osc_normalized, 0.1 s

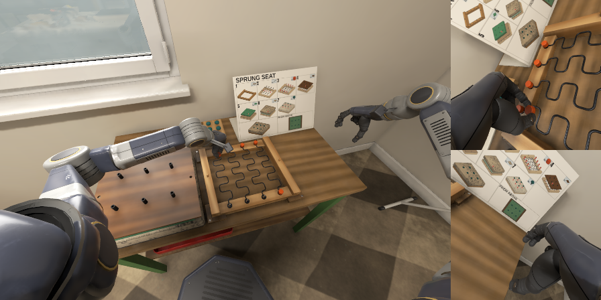R 654 -354 172, 0 0 -100, 90 43 0, 72, tips 15 3 125, 23 90 126, 6 91 126, -10 40 66, -21 39 60. L 530 125 75, 0 1 -100, -96 29 0, 5, tips 15 -31 124, 16 -59 125, 6 -45 63, -10 -42 56, -22 -42 51. Base. Head 11 50. Camera 110 15 610, 63 13 -77, 19 -98 0

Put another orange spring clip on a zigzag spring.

[0.000, 0.000, 0.000, 0.000, 0.000, 0.000, -0.51, 0.000, 0.000, 0.000, 0.000, 0.000, 0.000, 0.000, 0.000, 0.000, 0.000, 0.000, 0.000, 0.000, 0.000, 0.000, -0.082, -0.124, -0.003, -0.001, 0.004, 0.021, 1.00, 0.000, 0.000, 0.000, 0.000, 0.000, 0.000, 0.000, 0.000, 0.000, 0.000, 0.000, 0.000, 0.000, 0.000, 0.000, 0.000, 0.000, 0.000, 0.000, 0.000]
